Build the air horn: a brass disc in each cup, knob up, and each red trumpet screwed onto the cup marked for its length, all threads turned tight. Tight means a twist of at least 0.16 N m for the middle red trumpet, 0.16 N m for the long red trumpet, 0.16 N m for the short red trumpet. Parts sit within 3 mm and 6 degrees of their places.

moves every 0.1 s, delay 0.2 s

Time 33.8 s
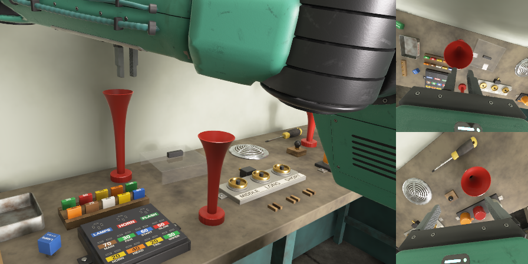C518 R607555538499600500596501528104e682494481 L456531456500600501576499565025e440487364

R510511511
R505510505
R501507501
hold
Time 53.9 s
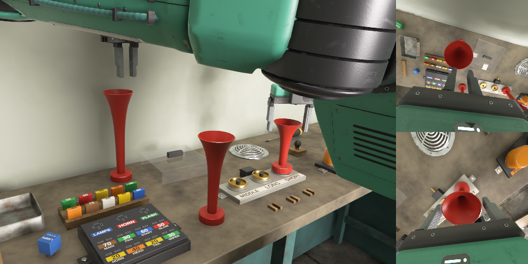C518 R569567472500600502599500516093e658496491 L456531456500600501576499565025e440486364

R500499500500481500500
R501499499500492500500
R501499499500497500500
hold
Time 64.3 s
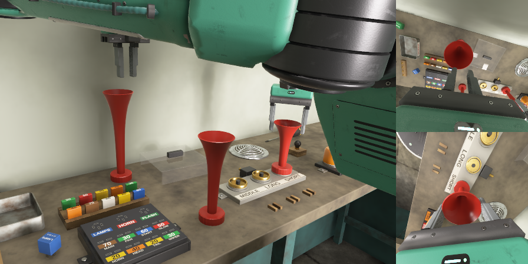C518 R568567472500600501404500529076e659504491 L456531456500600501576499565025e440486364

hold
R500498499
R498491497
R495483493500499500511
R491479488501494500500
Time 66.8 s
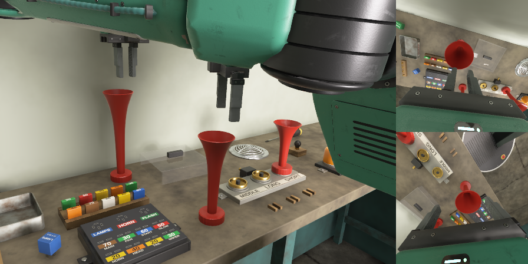C518 R518543415500600501520501402104e583493480 L456531456500600501576499565025e440486364

R498510496
hold
hold
hold
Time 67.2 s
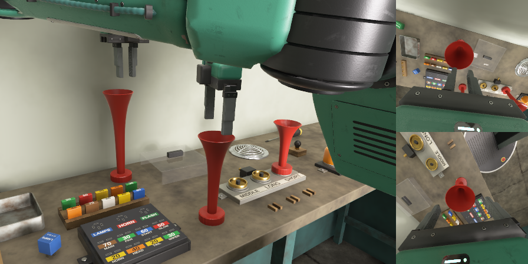C518 R514548410500600501527501404104e577496477 L456531456500600501576499565025e440486364

hold
hold
R502500500
hold
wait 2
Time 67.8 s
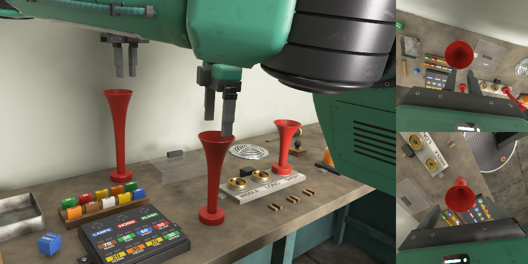C518 R514548410499600501527501404104e578496477 L456531456500600501576499565025e440486364

R502505500
R502511501
R502514502
R502515502500500499500
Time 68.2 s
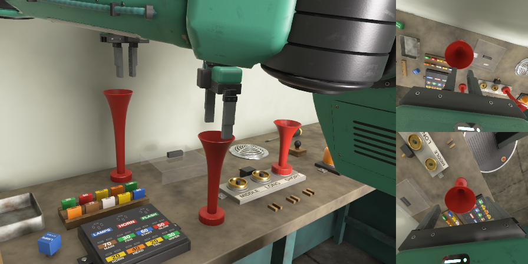C518 R514550411499600501527501404104e578497477 L456531456500600501576499565025e440486364

R502515501
R501514500
R501510500
R502506499
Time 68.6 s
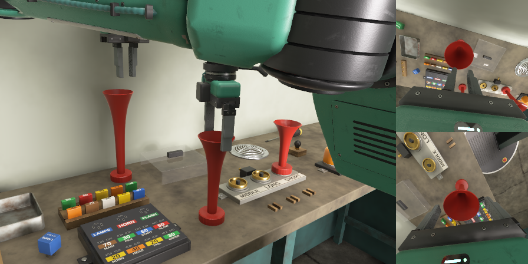C518 R514557411501600501527500404104e578501477 L456531456500600501576499565025e440486364

hold
hold
R501499500500500500468
hold
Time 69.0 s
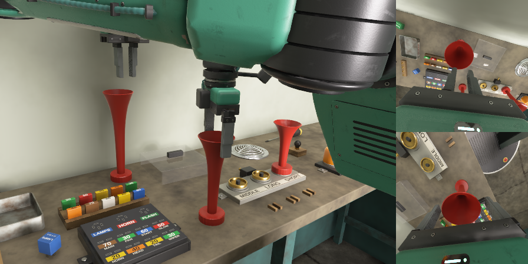C518 R514559411501600501527501404104e578503477 L456531456500600501576499565025e440486364

hold
hold
hold
hold
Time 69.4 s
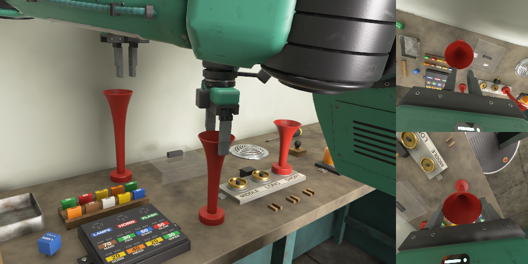C518 R514559412501600501527500404079e578503477 L456531456500600501576499565025e440486364

R502492500
R503484502500497500500
R505476506500487500500
R507471510500477501500
R509471513500471501500
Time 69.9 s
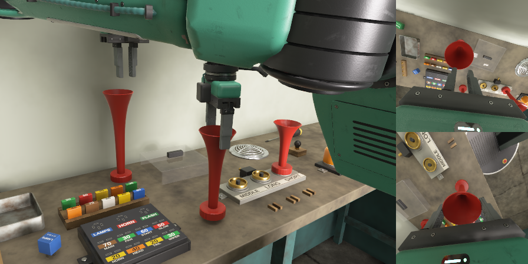C518 R514555412501600501531500405079e579501477 L456531456500600501576499565025e440486364

R510472516500468500500
R511475517500467500500
R512478517500466500500
R513481519500466500500
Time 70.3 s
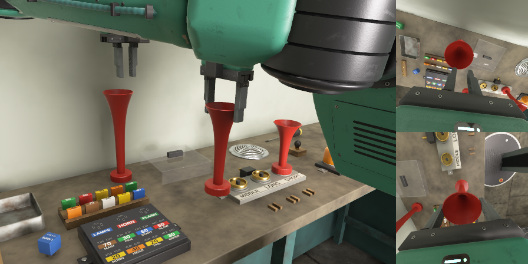C518 R518543418500600501569500428079e584494481 L456531456500600501576499565025e440486364

R513485520500466500500
R514491521501466500500
R516497523501466500500
R517503524500466500500
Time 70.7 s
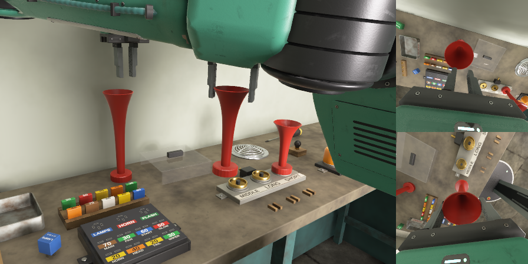C518 R522536427500600501596501471079e592491485 L456531456500600501576499565025e440486364

R517508524500467500500
R516514522500468500500
R514517521500470500500
R511518516501477500500
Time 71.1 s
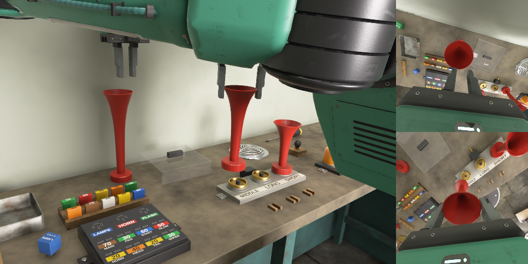C518 R529538438499600501598501522079e603494489 L456531456500600501576499565025e440486364

R508517511501485500500
R505514506
R503510502500498500500
hold
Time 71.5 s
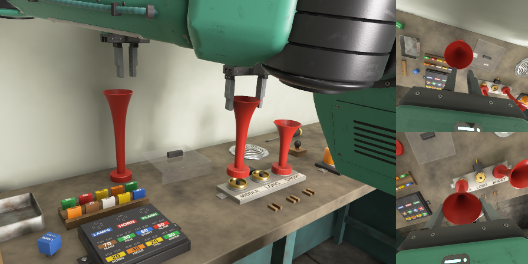C518 R532546445499600501587500550079e611499491 L456531456500600501576499565025e440486364

R501500499
R501499499
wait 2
R501501500
R502503500
R502505500
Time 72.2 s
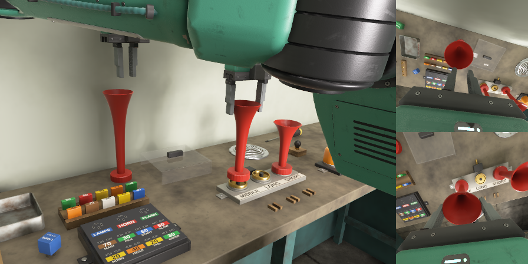C518 R533548445499600501586500550079e612501492 L456531456500600501576499565025e440486364

R502505500
R501505500
R501504499
R501504499
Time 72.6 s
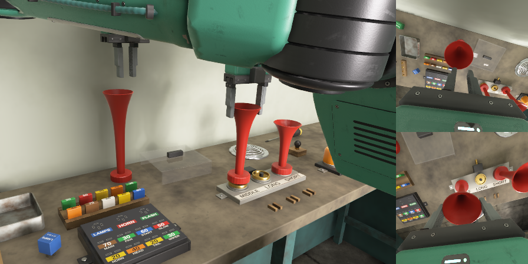C518 R533550445499600501586500550079e613502492 L456531456500600501576499565025e440486364

R501504499500500499500
R500503499
R500502499
hold
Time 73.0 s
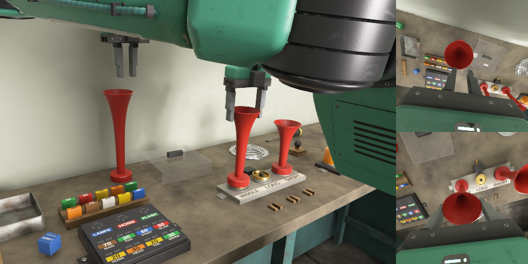C518 R533553445500600501586500550079e613503492 L456531456500600501576499565025e440486364

hold
R502500499500523500500
R502500499500546500500
R502500499501553500500
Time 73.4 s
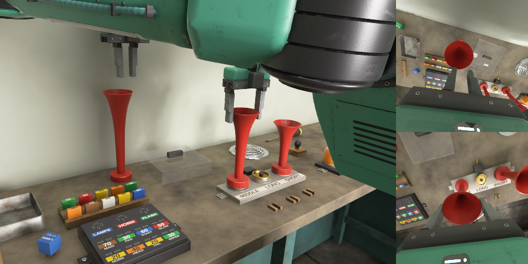C518 R533553445500600501586499550079e612504491 L456531456500600501576499565025e440486364

R502500499501555500500e499501500
R502500499500554501500
R502500499500554501500
R503500499500555501500
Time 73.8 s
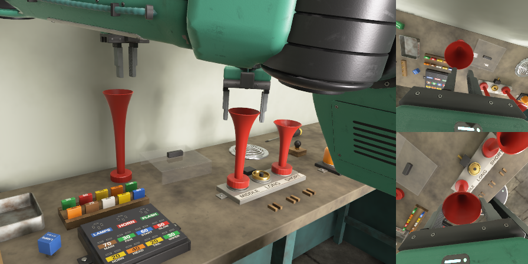C518 R533553445501600502598500479079e612504491 L456532456500600501576499565025e440486364

R503500499501555501500
R503500499501555501500
R503500499501554501500
R503500498501554500500e500501500
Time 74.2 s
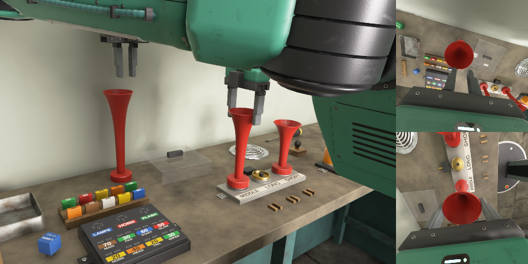C518 R533553445501600501551500414079e612506491 L456531456500600501576499565025e440486364

R503500498502555500500
R503500498502554500500
R503500498501555500500
R503500498501555500500
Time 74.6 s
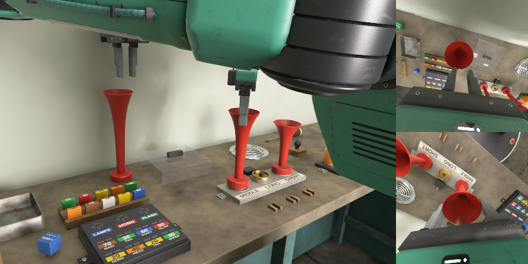C518 R532553445500600500473500404079e612507491 L456531456500600501576499565025e440486364

R503500498501555500500
R502500498500555500500
R502500497500555500500
R502500498500554500500e498503499
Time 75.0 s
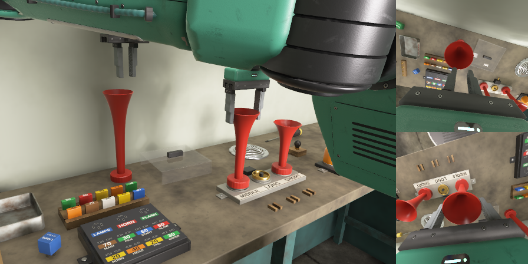C518 R532553445499600501411500454079e612509491 L456531456500600501576499565025e440486364

R502500498500553500500
R502500498500544500500
R502500498500533500514
R502500498500521500500
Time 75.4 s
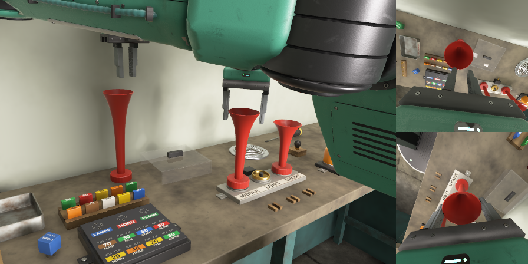C518 R532554445500600502406500533079e612510491 L456531456500600501576499565025e440486364

R501499498500510500500
hold
hold
R501500500
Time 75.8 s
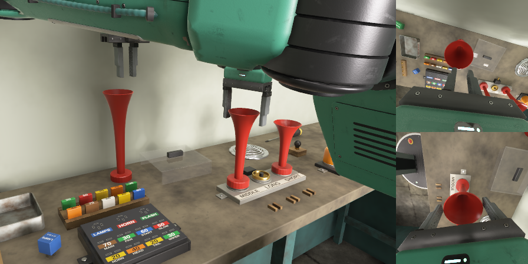C518 R533554445501600501422500562093e611511490 L456531456500600501576499565025e440486364

hold
R501499500500496501500
R501499500500477500500
R501499499500456500500
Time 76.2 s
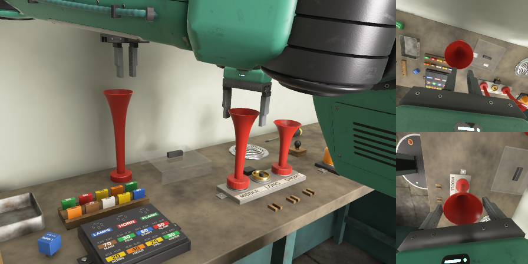C518 R533554445501600501422500562093e611511490 L456531456500600501576499565025e440486364

R501499499500446500500
R501499500500445500500
R501499500500445500500
R502499499500445500500
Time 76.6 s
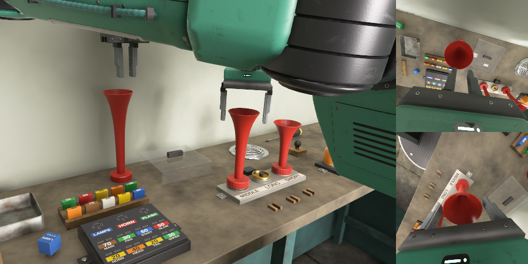C518 R533554445500600501400500503093e612510491 L456531456500600501576499565025e440486364

R502499499500445499500
R501499499500444499500
R500499499500445500500
R501500500500445500500
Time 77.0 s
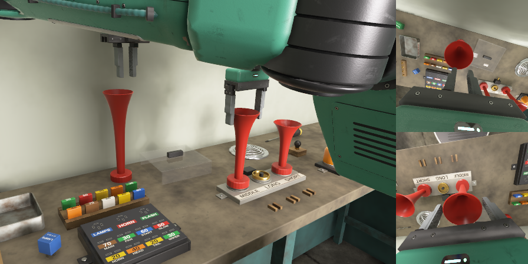C518 R533554445501600502430501428093e612509491 L456531456500600501576499565025e440486364

R501500500500444500500
R501499499499445499500
R501499499500445499500e500493501
R501499499500445500500
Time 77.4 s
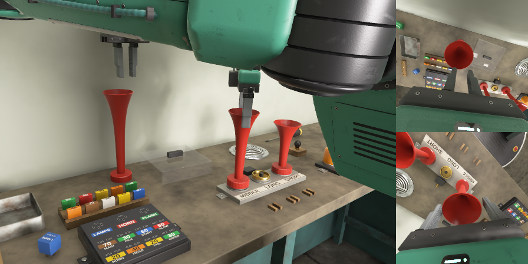C518 R533554445500600502506502400093e612507491 L456531456500600501576499565025e440486364

R501499499500445500500
R501499499499446500500
R501499500499445499500
R501499500500445499500
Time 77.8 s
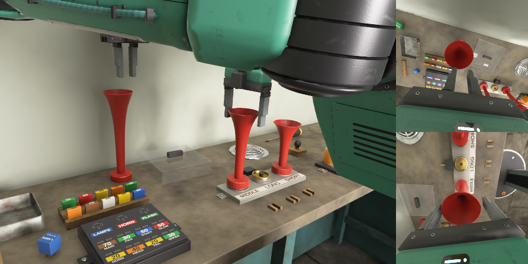C518 R533554445500600502578501437093e612505491 L456531456500600501576499565025e440486364

R501499499500444500500
R501499499500445500500
R501499499500446500500
R501499499500445499500
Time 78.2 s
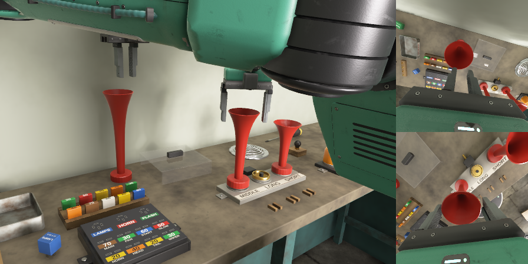C518 R533554445500600501599500516093e612504491 L456531456500600501576499565025e440486364

R501500499500445499500
R501500499500447500500
R501499500500456500500
R501499500500466499478
